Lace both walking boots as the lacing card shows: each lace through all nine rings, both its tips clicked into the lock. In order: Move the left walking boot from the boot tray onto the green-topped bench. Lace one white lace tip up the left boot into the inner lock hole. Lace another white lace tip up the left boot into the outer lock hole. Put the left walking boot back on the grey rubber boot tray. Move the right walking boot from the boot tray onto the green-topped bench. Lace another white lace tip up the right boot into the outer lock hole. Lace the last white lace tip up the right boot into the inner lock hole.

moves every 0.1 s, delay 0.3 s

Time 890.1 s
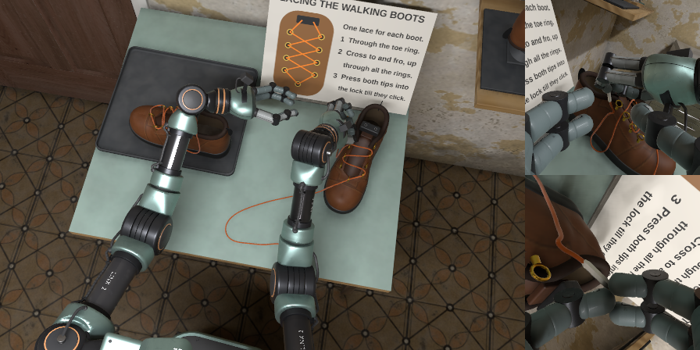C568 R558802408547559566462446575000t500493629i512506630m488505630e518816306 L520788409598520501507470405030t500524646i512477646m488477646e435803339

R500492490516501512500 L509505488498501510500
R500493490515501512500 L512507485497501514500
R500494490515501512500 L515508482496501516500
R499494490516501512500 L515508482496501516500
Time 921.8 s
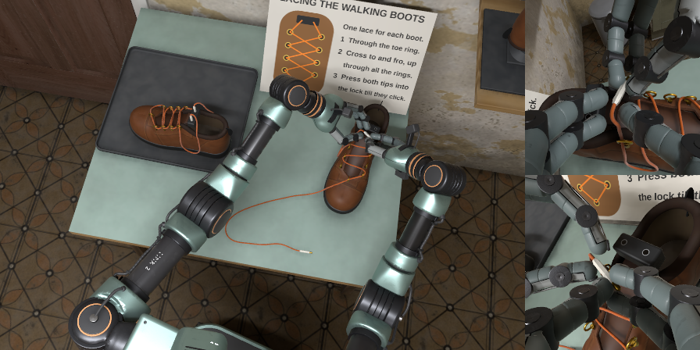C568 R570803391454560566588541524000t500492646i512506646m488502645e564808293 L563801399577563489463531412004t500512645i512491647m488490647e470784344

Rt500499500i500501500m500501500 Lt500495498i500504499m500503499
Rt500498500i500502500m500503500 Lt500492496i500507497m500506497
Rt500496500i500503500m500504500
Rt500495500i500504500m500505500 Li500507497
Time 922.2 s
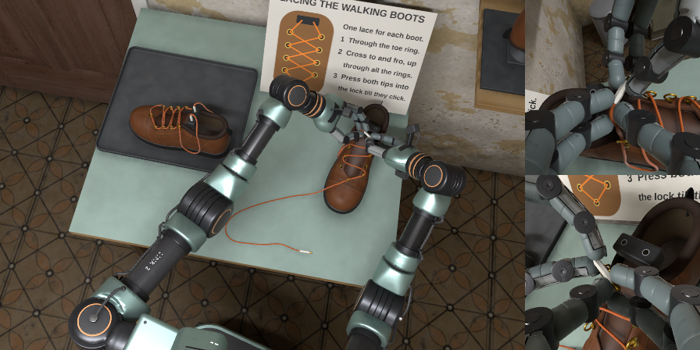C568 R570803391454560566588541524000t500492646i512507647m488502645e564808293 L563801399577563489463531412000t500509646i512493647m488494647e470784344

Rt500495500i500504500m500506501 Lt500493497m500505498
Rt500498500m500506501
Lt500494498i500506498m500504499
R501498497m500503501 Lt500497499i500504499m500502500
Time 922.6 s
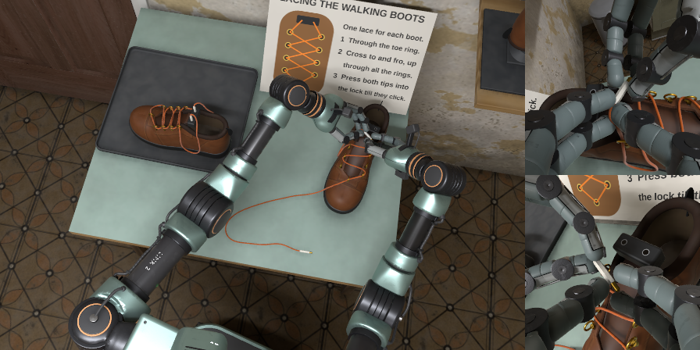C568 R570803391454560566588541524004t500487646i512510647m488507645e564808293 L563801399577563489463531412000t500507645i512494646m488495646e470784344

R504498495 Li500503499
R506498492
R507498491
R506498492
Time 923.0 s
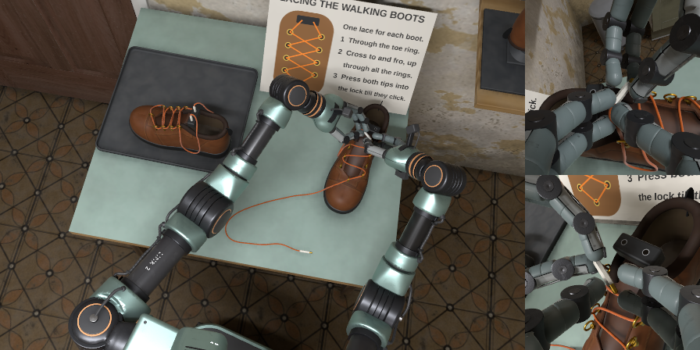C568 R571803391454560566588541524009t500486646i512512647m488512646e564808293 L563801399577563489463531412000t500507645i512494647m488495646e470784344

R504499494
R501499497
hold
hold
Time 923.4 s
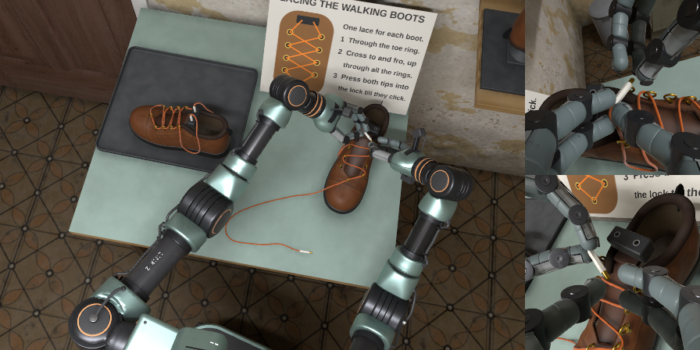C568 R573803388455560566588541524009t500486646i512512647m488512647e566809291 L563801399577563489463531412000t500507645i512494647m488495647e470784344

R499498499
hold
R499498499
hold
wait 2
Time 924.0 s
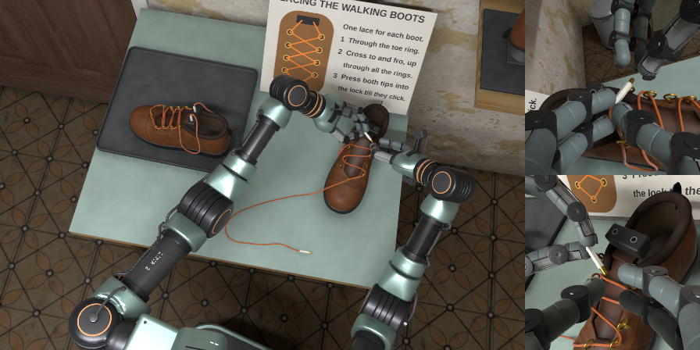C568 R574802388454560566588541524009t500486646i512512647m488512647e567809290 L563801399577563489463531412000t500507645i512494647m488495647e470784344

R500498497 L497497498497499499500
R501497494 L497495499493497497500
R502496492 L496492499487494495500
R502496492 L495489498483492494500
R501497493 L495487498480491493500
L495487498479491492500
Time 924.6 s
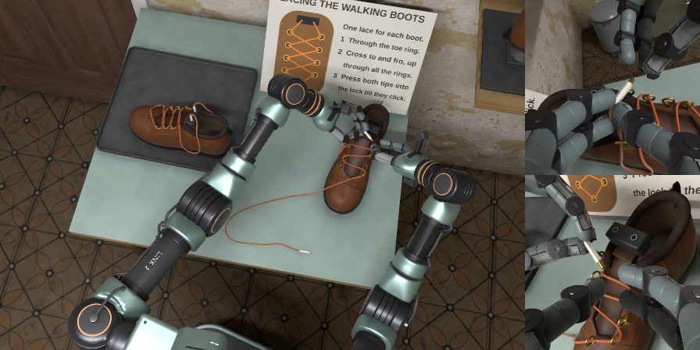C568 R575802386454560566588541524009t500486646i512512647m488512647e567810289 L563799399579559487468523408000t500507645i512494647m488495647e469784345

R499498498 L494487498479491492500
L494487498478490492500
L495487498478490492500
R499499499 L495487498479491492500
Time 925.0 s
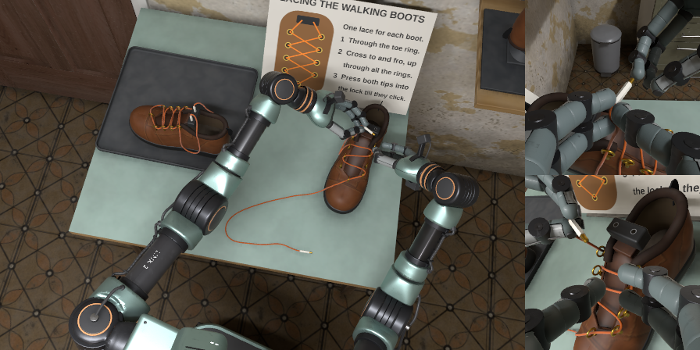C568 R575801384455560566588541524009t500486646i512512647m488512647e568810289 L561794399586547482481496402000t500507645i512494647m488495647e466788346

L496488497481492493500
L496490497484493494500
L497493498489495496500
L498496499495497498500
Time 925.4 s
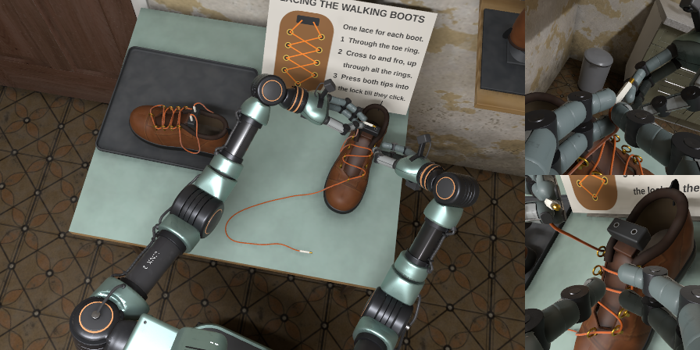C568 R575801384454560566588541524009t500486646i512512647m488512647e568810289 L560789398592533481493468406000t500507645i512494647m488495647e464795346

L499497499498499499500
hold
hold
hold
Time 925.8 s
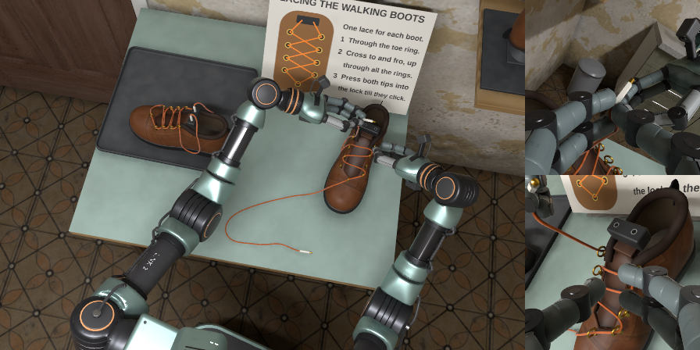C568 R575801384454560566588541524009t500486646i512512647m488512647e568810289 L559787398594528483496458409000t500507645i512494647m488495647e463798345

hold
B499496499
B494484498
B488469496
B484457494
B483454493
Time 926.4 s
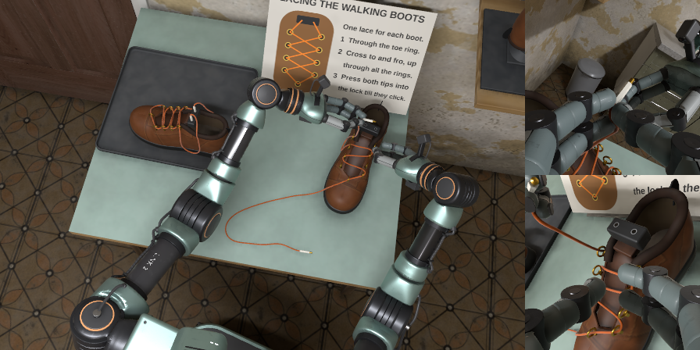C568 R575801384455560566588541524009t500486646i512512647m488512647e569810288 L560787398594528483496458410000t500507645i512494647m488495647e464798345

B485460495
B490473497
hold
hold
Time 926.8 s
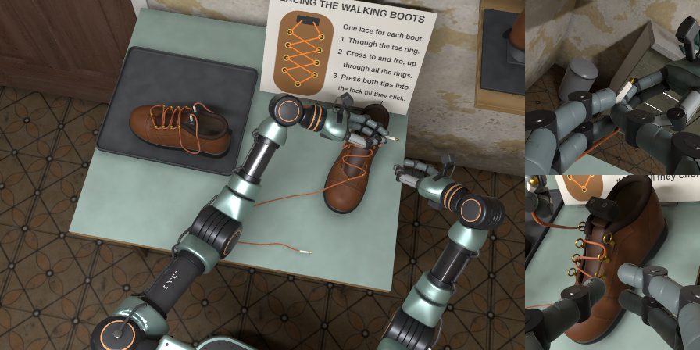C568 R592801367456560567589541522009t500486646i512512647m488512647e584810271 L576787382594529481494458409000t500507645i512494647m488495647e480798330

hold
L499499498
hold
Li500504499
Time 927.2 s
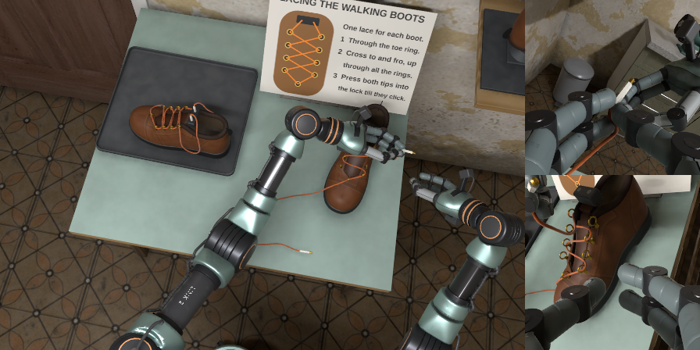C568 R595801364456560567589541522009t500486646i512512647m488512647e586810269 L579787379594528481494458410000t500507645i512494647m488495647e482798328

hold
hold
hold
hold
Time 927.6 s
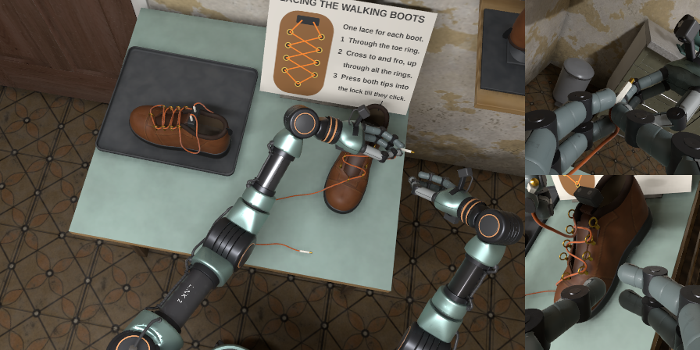C568 R595801364456560567589541522009t500486646i512512647m488512647e586810269 L579787379594528481494458410000t500507645i512494647m488495647e482798328

R498499501500499497500t500501500 L495497501500498496500
R497499505499498493500 L489496505501496491500
R496500510498496488500 L481496510501494484500
R494501514497495484500 L475494514501492477500
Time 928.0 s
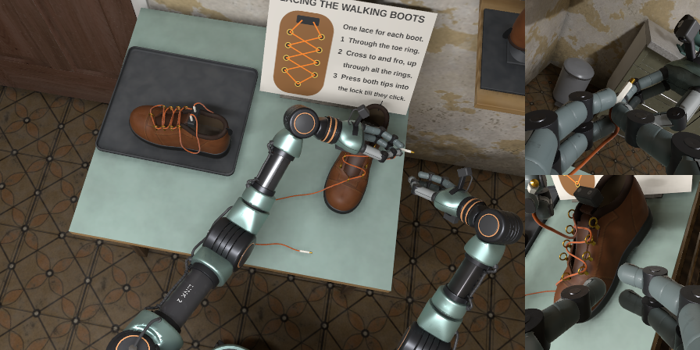C568 R594801364456560567589541522009t500486646i512512647m488512647e586810269 L579787379594528481494458410000t500507645i512495647m488495647e482798328

R493502517496494480500 L471493516501490473500i500504498
R493501518496494479500 L471491516501490472500t500495498m500503498
R494501516496495480500 L473488515501490472500t500494498i500505498m500504498
R494502515496495481500 L476484513501489474500t500494497
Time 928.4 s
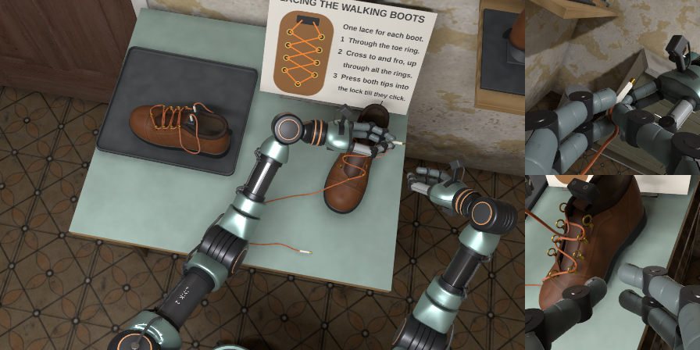C568 R593802369464570561593525526008t500487646i512512647m488512647e580803276 L572785384600503491493460409000t500507645i512495647m488495647e474814325

R495501512497496485500 L482474507501490477500t500493497i500506497m500505498
R497500507499497490500 L490464500500492482500t500492497i500507497
R499500502500499495500 L496458496500493486500t500494497i500506497
R500499500500500498500 L499459498501493490500t500495498i500505498m500504499
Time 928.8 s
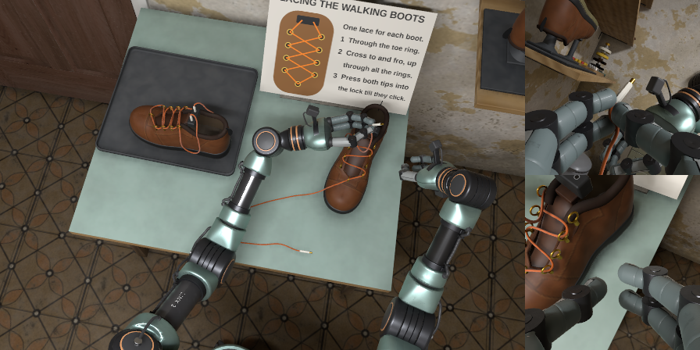C568 R592804376480582553594501533008t500487646i512512647m488512647e574794283 L561779391594467505492462408000t500507645i512495647m488495646e470823321

L496471511505491496500t500497499i500504499m500502499
L493486525510488501500
L490502539513486506500
L488511547516485509500i500504498m500503499
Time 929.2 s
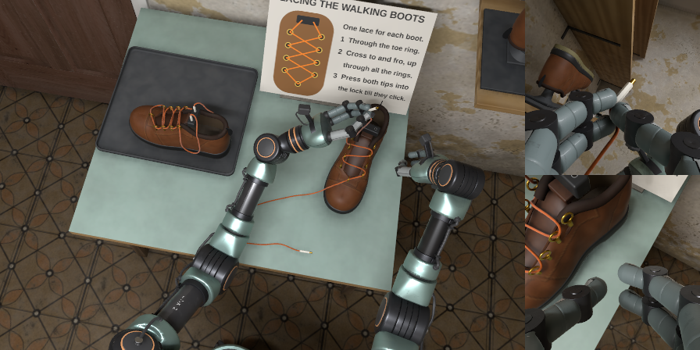C568 R592804378485584552594495535008t500487646i512512647m488512647e572793284 L559764392586451513494463407000t500507645i512495647m488496646e472823319

L488515548517486512500
L489516543517487515500t500495498
L492515531517491521500i500505498m500504499
L494515519517495526500t500494497m500504498
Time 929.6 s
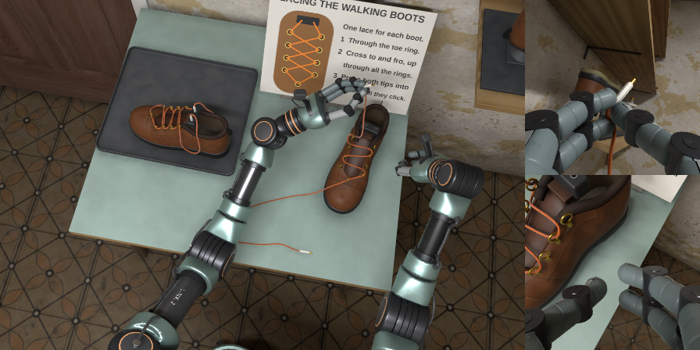C568 R592804378485584552594495535008t500487646i512512647m488512647e572793284 L556764410586454521516484402000t500507646i512495647m488495647e470810330

L496514510516497530500
L497515506515498532500
L498515504515499532500
L498514504515500533500
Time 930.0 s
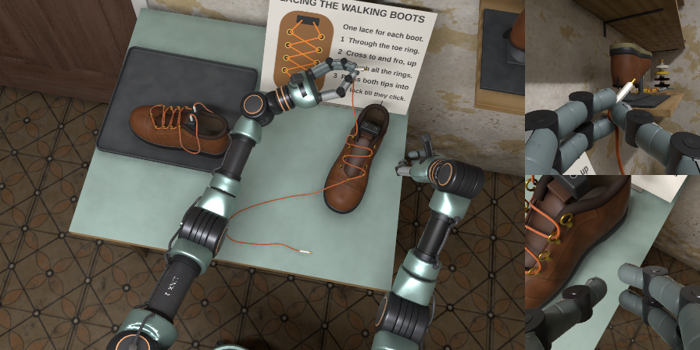C568 R592804378485584552594495535008t500487646i512512647m488512647e572793284 L554771421593471522526512404000t500507646i512495647m488496647e467798336

L500511501517501532500
L503508496519503529500
L507506491521506527500
R499499499 L509502488523508526500
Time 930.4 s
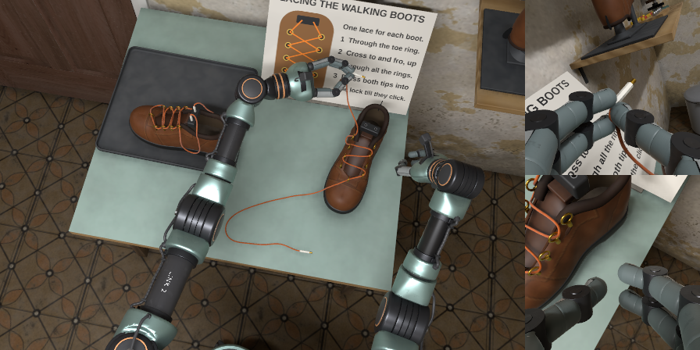C568 R592804378485584552594495535008t500487646i512512647m488512647e572793284 L554779425597514521512548413000t500507645i512495647m488496646e467782340

R498499500502499501500 L511499485524510524500
R497498502505497503500 L511499484525511524500
R495497506510493506500 L511499484524512524500t500495498
R491497510515489509500 L511499484525512524500t500496498i500504498m500503499
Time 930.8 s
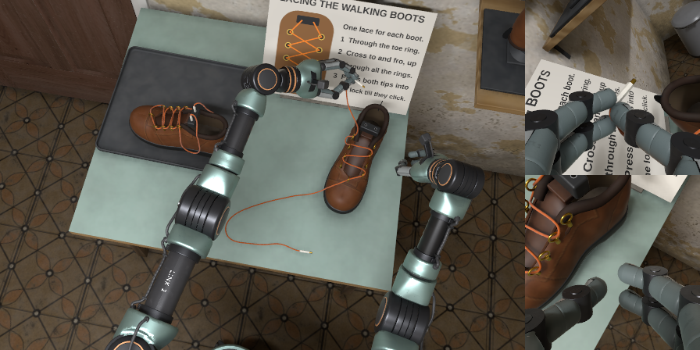C568 R591804378485584552594495535008t500487646i512512647m488512647e572793284 L557782422589541522482574435000t500507645i512495647m488496646e472771338

R488497513520486512500 L511499483524512524500
R487496515522484513500 L512502484523512525500t500495498i500505498
R487497517522484513500 L512499485523513525500t500496498i500504498
R488496516522485513500 L510500483521513524500t500495498
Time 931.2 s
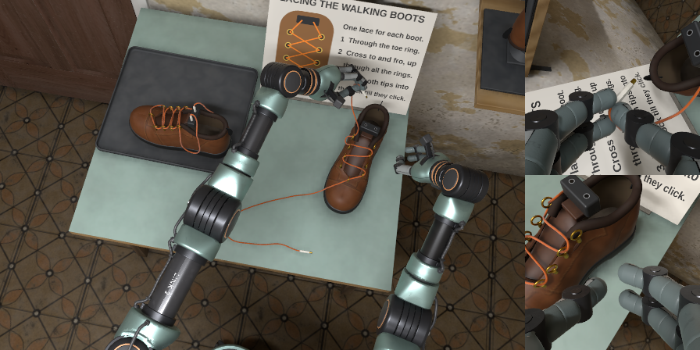C568 R588803382471572563589497545008t500487646i512512647m488512647e575798281 L561783417576559526448580470000t500507645i512495647m488496646e478768334

R489496513519487512500 L508504484518511520500t500496498
R491497510515490509500 L506508486513508515500
R494497506509494505500 L502514488507504510500
R497498501504498502500 L500515490502502505500
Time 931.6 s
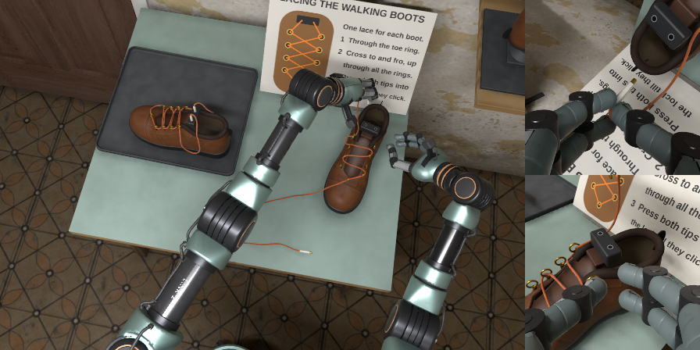C568 R584801389448547571579494561008t500487646i512512647m488512647e578797280 L566783412562571534424565503000t500507645i512495647m488496646e484764330

R498498498 L499517490499501502500
L499515491498501501500
L499510494499500501500
L499505496
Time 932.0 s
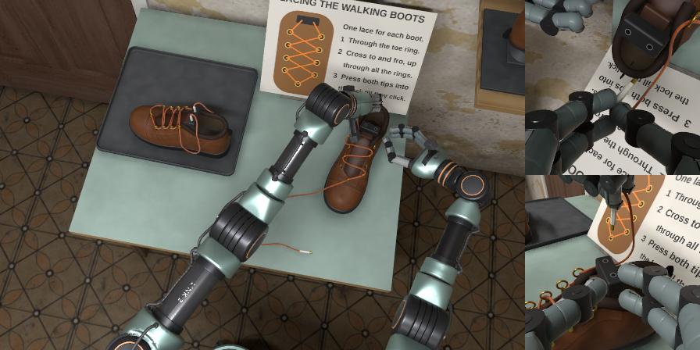C568 R582800393438532572573491567008t500487646i512512647m488512647e580791280 L567789408553575539416551517000t500507645i512495647m488496646e489776327

hold
L499500498
hold
hold
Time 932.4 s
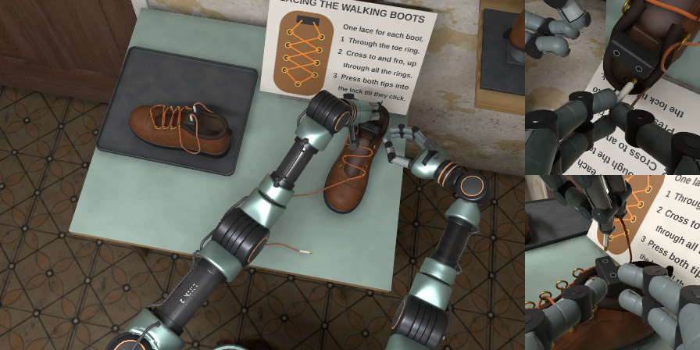C568 R582801393438532572573491567008t500487646i512512647m488512647e580791280 L567793406553576538415550517000t500507645i512495647m488496646e489779326

hold
hold
R498499497
hold
R498499497
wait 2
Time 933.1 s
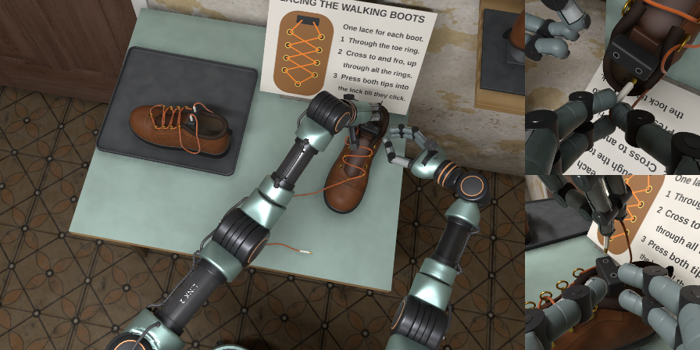C568 R581800393438532572573491567008t500487646i512512647m488512647e580791280 L567794406553576538415550517000t500507645i512495647m488496646e489779327

hold
L498500498500501499500
L498501497500501498500
L498503498501501497500
L498503498502502496500
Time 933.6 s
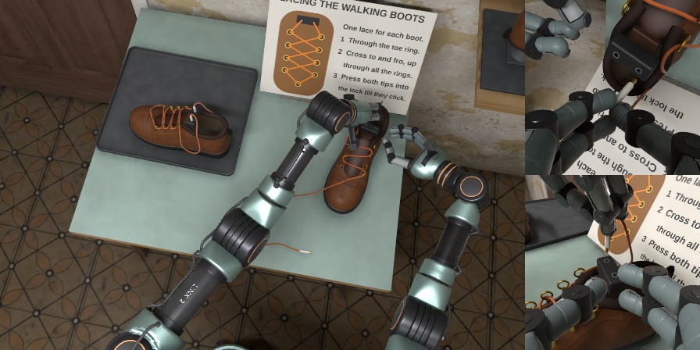C568 R581801392438532572573491567008t500487646i512512647m488512647e580792280 L567794406553576538415550517000t500507645i512495647m488496646e489779327

L498504498
L498504498
L499502498500500499500
L499502498
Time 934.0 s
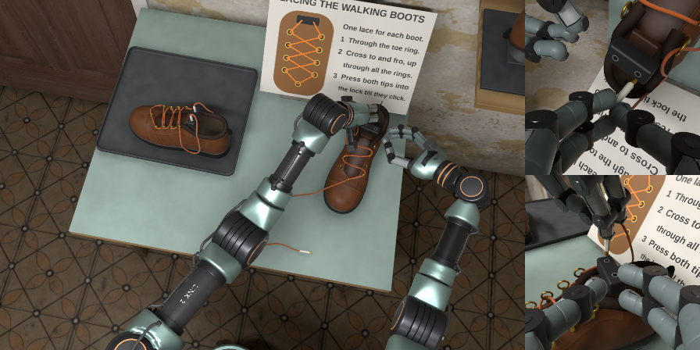C568 R581801392438532572573491567008t500487646i512512647m488512647e580792280 L567795405556574537418553519000t500507645i512495647m488496646e488784327

L499501499
Lt500496499
hold
hold
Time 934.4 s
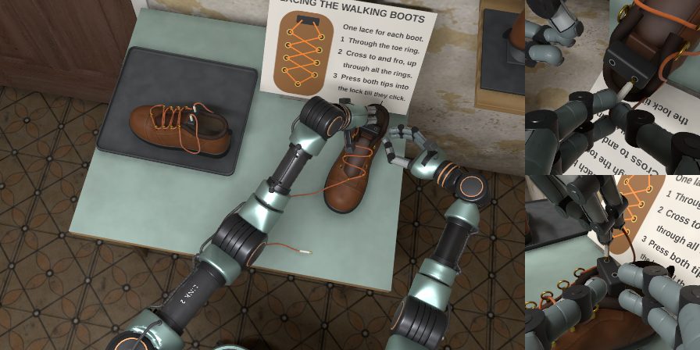C568 R581801392438532572573491567008t500487646i512512647m488512647e580792280 L567796405558573537419555519000t500507645i512495647m488496646e488787326

Lt500494497i500505498m500504498
hold
L499501499
L499502499
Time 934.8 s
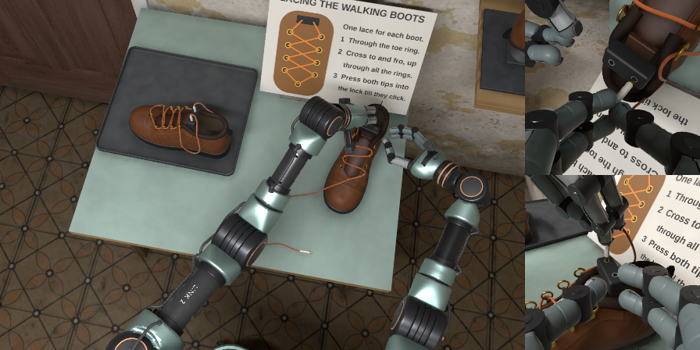C568 R581801392438532572573491567008t500487646i512512647m488512647e580792280 L567796405558573537419555519000t500507645i512495647m488496646e488787326

L499503498
L499503499
L499503499i500506498
L499503499t500493497m500505498
Li500507497m500506498
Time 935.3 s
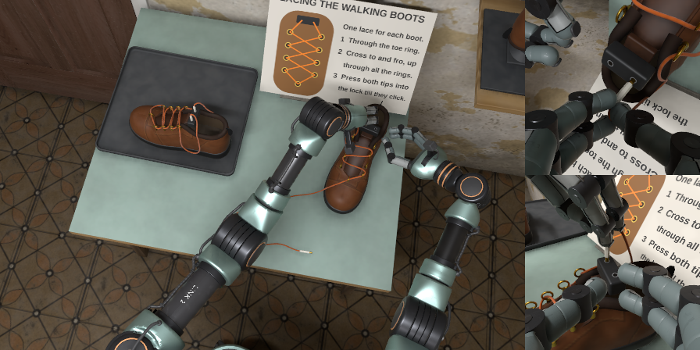C568 R581800392438532572573491567008t500487646i512512647m488512647e580792280 L567797405558573537419555520000t500506645i512495647m488496646e488787326

Lt500492497i500508497
Lt500491496i500509496m500507497
hold
Lt500490495i500510495m500508496
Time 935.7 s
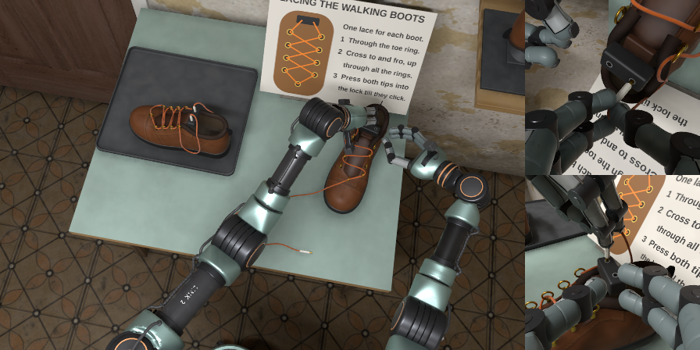C568 R581800392438532572573491567008t500487646i512512647m488512647e580792280 L567797405558572537419555520000t500506645i512495647m488496646e488788326

Lt500489495i500511495m500509496
Lt500489494
Lt500488494i500512495m500510496
Lm500510495
